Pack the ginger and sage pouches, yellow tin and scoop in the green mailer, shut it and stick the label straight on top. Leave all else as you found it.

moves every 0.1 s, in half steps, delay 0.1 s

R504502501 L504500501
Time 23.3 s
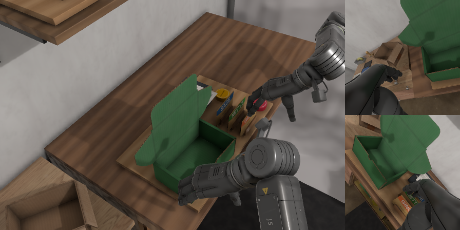C545 R554666418500600500404500527096t515488623i521606624m504606625r487607622l472604602e615640480 L506660352500600500596500473096t515512623i521394624m504394625r487393622l472396602e540641273

hold
Li501500500r500511501l500502501
Li502500500m501500500r500542494l502524507
L501502501i502500500m502500500r502563467l506554496
Lr503550448l507560468
Ll505538455
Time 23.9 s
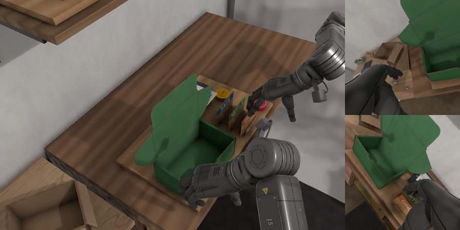C545 R554666418500600500404500527096t515488623i521606624m504606625r487607622l472604602e615640480 L506660352500600500596500473096t515512623i523395624m505394625r488451602l476439605e540641273

Ll501511465
Ll500500486
Lr500499495l500499494
hold
Ri501500500r500489501l500498501
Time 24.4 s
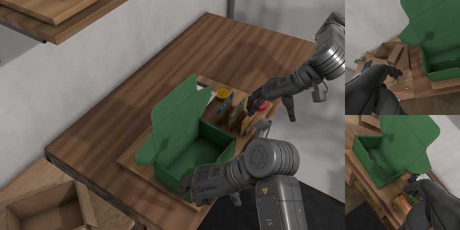C545 R554666418500600500404500527096t515488623i521606624m504606625r487607622l472604602e615640480 L506660352500600500596500473096t515512623i523394624m506394625r490460568l479462561e540641273

Ri502500500m501500500r500458494l502476507
Ri502500500m502500500r502437467l506446496
Rm502500500r503450448l507440468
Rl505462455
Rl501489465
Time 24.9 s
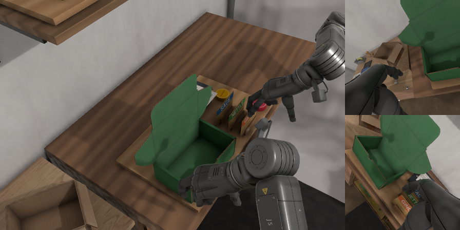C545 R554666418500600500404500527096t515488623i523605624m506606625r490540580l478541586e615640480 L506660352500600500596500473096t515512623i523394624m506394625r490460566l479461560e540641273

Rl500500486
Rr500501495l500501494
R501496501 L504494501
R504484501e483500489 L504482501e503504503
R504470501500500503500e483494486 L507468501500500503500e506498506
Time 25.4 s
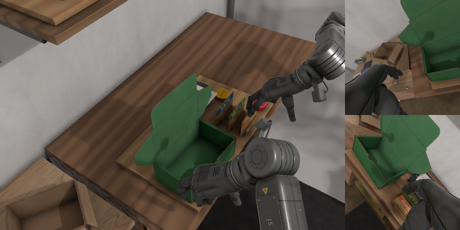C545 R554665418500600500404500527096t515488623i523606624m506606625r490540567l478539560e615639480 L506659351500600500596500473096t515512623i523394624m506394625r490460566l479461560e540641273

R506458500e486484483 L507456501e509488508
R506452500e484476482 L507450501e510480510
R504446501e486468480 L503444503e511472508
R503452503e489468483 L501452501e511470506
R503462503e491468486 L501460501e511474503
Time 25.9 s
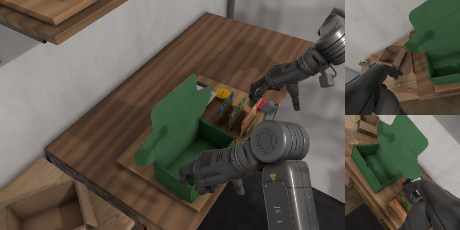C545 R555653418499600500404499527096t515488623i523606624m506606625r490540566l478539560e615635478 L506647351499600500596501473096t515512623i523394624m506394625r490460566l479461560e542636276

R501466501e491470486 L501464501e511474500
R501464501e491468486 L503464503e511474500
R503462503e490468485 L503462503e510472501
R503464503e490470485 L504466501e510474501
R503464503e490470485 L503464503e510472501
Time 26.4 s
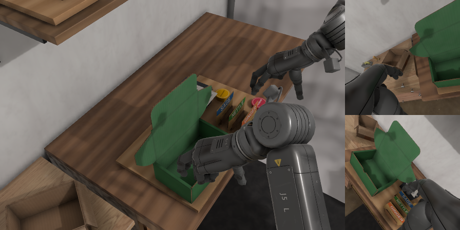C545 R554643418499600500404499527096t515488623i523606624m506606625r490540566l478539560e616627476 L506637351499600500596501473096t515512623i523394624m506394625r490460566l479461560e544628278

R501462501e490468485 L501462501e510470501
R501458501500500500500e487466485 L503458503e510468504
R504460501e487466485 L503458503e509470503
R503462503e487470485 L503460503e507472504
R503462503e486472483 L501462501e507474504
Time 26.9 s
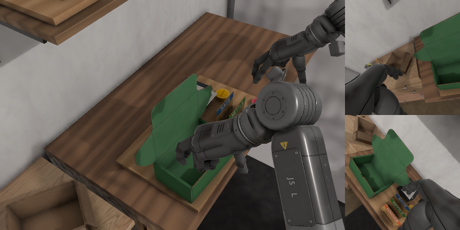C545 R554633418500600500404500527096t515488623i523606624m506606625r490540566l478539560e617619474 L506627352499600500596501473096t515512623i523394624m506394625r490460566l479461560e546620279

R501464501e486474483 L501464501499500499500e507476507
R501472501e487476485 L503472503e509482506
R503484503e484492485 L503484503e506496506
R503496503499500499500e483504486 Le503508503
Re480506486 L504502501500500500500
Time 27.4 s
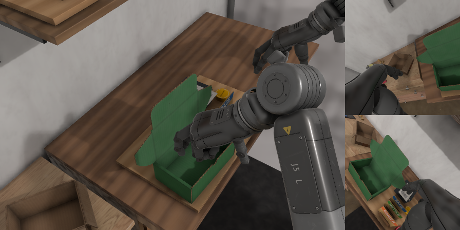C545 R554626418500600500404500527096t515488623i523606624m506606625r490540566l478539560e617613473 L506620352500600500596500473096t515512623i523394624m506394625r490460566l479461560e548614282

L504498501
R504500501
hold
hold
B506499496
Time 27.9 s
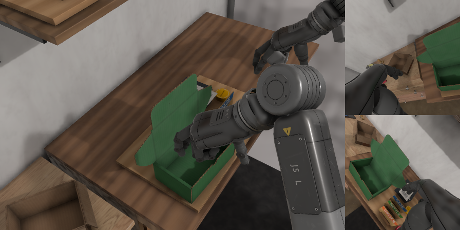C545 R554626418500600500404500527096t515488623i523606624m506606625r490540566l478539560e617615472 L506620351500600500596500473096t515512623i523394624m506394625r490460566l479461560e548615282

B517497489
B530494481
B540491475
B548489470
B552488467
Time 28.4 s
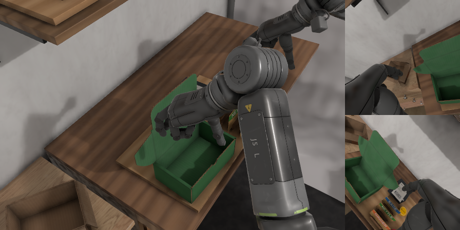C545 R546626430500600500406500533096t515488623i523606624m506606625r490540566l479539560e613615479 L494620367500600500594500467096t515512623i523394624m506394625r490460566l479461560e535615293

B551489468
B546490471
B539491475
B528493481
B517496489
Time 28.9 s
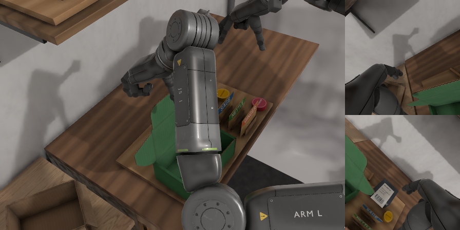C545 R533626453500600500410500543096t515488623i523606624m506606625r490540566l478539560e605614495 L475620396500600500590500457096t515512623i523394624m506394625r490460566l479461560e507615319

hold
hold
hold
hold
hold
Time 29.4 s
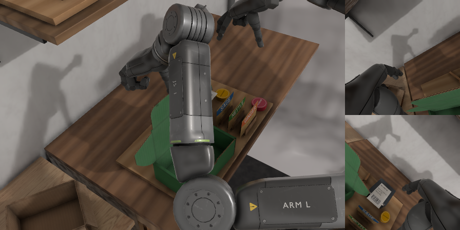C545 R533626455500600500410500544096t515488623i523606624m506606625r490540566l478539560e604614498 L474620398500600500590500456096t515512623i523394624m506394625r490460566l479461560e503615323

hold
hold
hold
hold
hold
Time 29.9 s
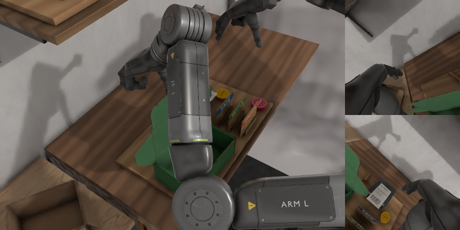C545 R533626455500600500410500544096t515488623i523606624m506606625r490540566l479539560e604614498 L474620399500600500590500456096t515512623i523394624m506394625r490460566l479461560e502615323

hold
R501520499501502501500t500505501i500492501m500495500e491498497 L499510493506500497500t500495501i500508501m500505500
R499542496503504506500t500510501i500486501m500489500e499500499 L491520483514500494500t500490501i500514501m500511500
R496566496504506507500t500511501i501486501m500488500e501514499 L483532472523500488500t500489501i501514500m500512500
R493580493504508510500t500513500i501489500m500488500 L477538463530500484500t500487500i501511500m500512500
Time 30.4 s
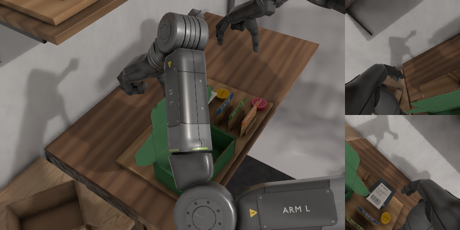C545 R532631455498600501411498546086t515495624i523594626m506598625r490540566l478539560e605614498 L472623397503600506590500456086t515505624i523406625m506402625r490460566l479461560e503618320

R493590493506508511500t500512500i500489500m500488500 L473544459535502481500t500488500i500512500m500512500
R491590492506508511500t500512500i500489500m500488500 L473546459537502483500t500488500i500513500m500512500
R493590493506508511500t500512500i500495500m500488500 L474548461537500483500t500487500i500510500m500512500
R493590493506510511500t500504500i500495500m500495500 L476548459537500483500m500505500
R493590493506510511500t500503500m500496500 L474548461534500483500t500497500m500505500
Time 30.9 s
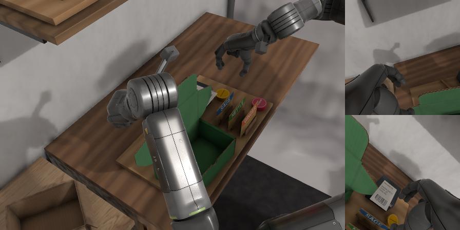C545 R529652453490599506415488552052t515514624i524580626m506580625r490540566l478539560e608625497 L465633388518592535589500455049t515486624i524424625m506420625r490460566l479461560e508631303

R493588493507508510500t500499500i500499500m500499500e484544479 L473548459534500483500t500498500m500504500
R493576496506506508500t500510499i500496499m500494499r500500498l500501499 L473550459535500481500t500494499i499504499m500505499r500500499l500499499
R494558497504506507500t500501500i500499500m500499500r500500499 L473550459537500483500t500499500i500501500m500501500r499500500
R499532499t500505500i500497500m500497500 L474550461537502483500t500494500i500503500m500503500r500500499
Rt500498500i500501500m500502500r500500501l501500501 L476550462535502484500t500502500i500498500m500499500r500500501l501500501
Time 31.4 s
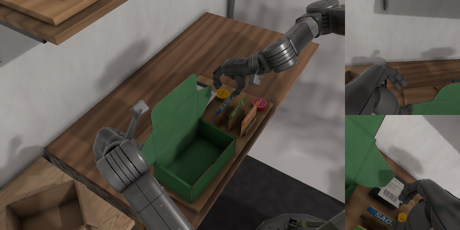C545 R526670452484598512420480556043t515518624i524576625m506576625r490540565l478539559e608635493 L459644379531574560589500454040t515481624i524426625m506425625r490460566l478461559e518643291

R504502501t500499500 L476550462535502481500i500498500
R504502501 L477548466534500483500
Ri500501500 L481540470528500486500
L490530479520500491500r500500499
L497516489510500496500
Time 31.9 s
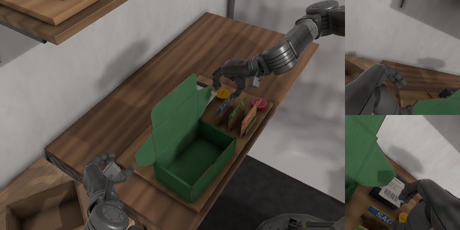C545 R526671452483598512420479556045t515517624i524577625m506577625r490540566l479539560e608636493 L452655371540550577589500454042t515482624i524425625m506424625r490460567l479461560e524652291

hold
hold
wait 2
L506498503
R504504501
hold
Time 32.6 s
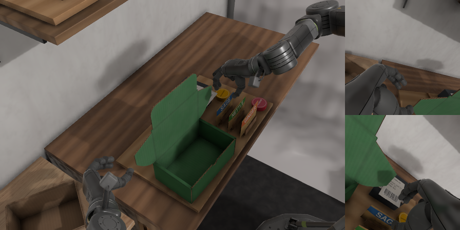C545 R526671452483598512420480556045t515517624i524577625m506577625r490540566l479539560e608636493 L452656370541547578589500454042t515482624i524425625m506424625r490460566l479461560e525653291

hold
hold
R503514503t500503500i500498500m500498500
R501530504t500505500i500495500m500496500 L504500501
R501546504m500496500
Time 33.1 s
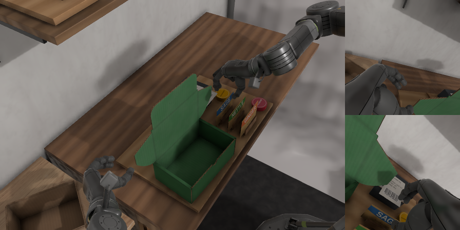C545 R526672452483598512420480556043t515518624i524576625m506576625r490540566l479539560e608636493 L452656370541547578589500454042t515482624i524425625m506424625r490460566l479461560e525653291

R501552504t500504500i500495500m500496500
R503548503t500504500i500496500m500496500
R501538501i500496500m500496500e490512490
R501520501t500504500i500496500m500496500e487506493
R503508500t500504500i500496500m500496500e486502494
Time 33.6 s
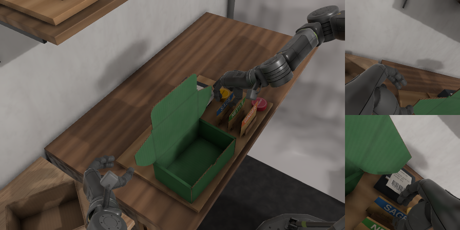C545 R526683452483598512420480556030t515525624i524568625m506570625r490540566l479539560e611640492 L452656370541547578589500454042t515482624i524425625m506424625r490460566l479461560e525653291

Rt500504500i500496500m500496500
Rt500504500i500495500m500496500
Rt500504500i500495500m500496500
Rt500504500i500495500m500496500
Rt500504500i500495500m500496500
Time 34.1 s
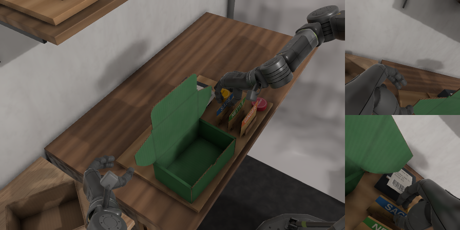C545 R526683452483598512420480556017t516531624i524561625m506563625r490540566l479539560e611640492 L452656370541547578589500454042t515482624i524425625m506424625r490460566l479461560e525653291

Rt499504500i500495500m500496500
Rt499504500i500495500m500496500
Rt500504500i500495500m500496500
Rt500505500i500495500m500496500
Rt500505500i500494500m500496500
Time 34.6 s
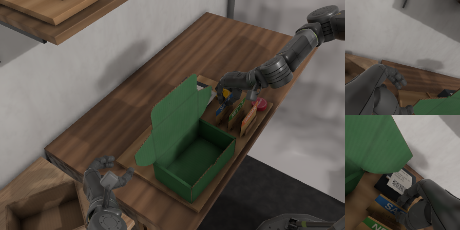C545 R526683452483598512420480556004t515537624i524554626m506557625r490540566l479539560e611640492 L452656370541547578589500454042t515482624i524425625m506424625r490460566l479461560e525653291

Rt500505500i500494499m500495500
R501498501t500506500m500495500
R503484503t500509499m500495500
R504468501t501505499m500494500
R504448501499500499500t501507498i498496499m500497499
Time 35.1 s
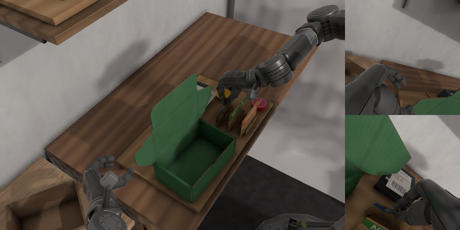C545 R526681452483598512420479556000t513537626i525550626m506553627r490540566l479539560e610640492 L452656370541547578589500454042t515482624i524425625m506424625r490460566l479461560e525653291

R501434501494500494500t502512497i498494498m500495497r500500499l500500499
R500420503489500486500t502515496i498494498m500495496r500500497l500500497e459456505
R499414504483500478500
R499424504486500478500r500500497l501500497
R500444503489500483500r500500497l501500498
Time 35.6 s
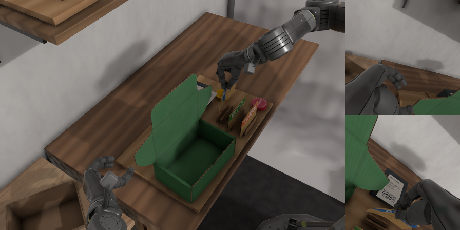C545 R526663452494600504419493558000t514538626i525550626m507552626r490540563l479539557e606632494 L452656370541547578589500454042t515482624i524425625m506424625r490460566l479461560e525654291

R503472500493500490500r500500497l500500498
Rr500500497l500500498
Rl500500498
R503502503r500501498l500501498
hold
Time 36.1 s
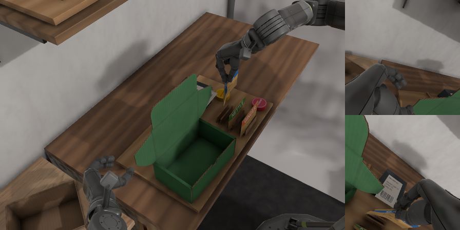C545 R526657452500600500418500558000t514538626i525550626m507552626r491540559l479540554e603628494 L452656370541547578589500454042t515482624i524425625m506424625r490460566l479461560e525654291

Rl500501499
Rr499501499l500501499
hold
Rr499501499
hold
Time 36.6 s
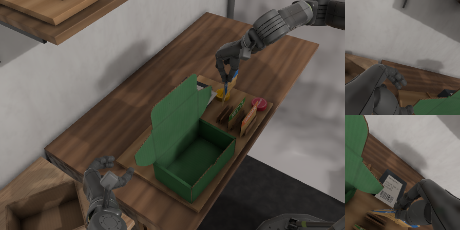C545 R526657452500600500418500558000t515538626i525550626m507552626r490541558l478541552e603628494 L452656370541547578589500454042t515482624i524425625m506424625r490460566l479461560e525654291

hold
Rr500501500
hold
R504502493
R501502473
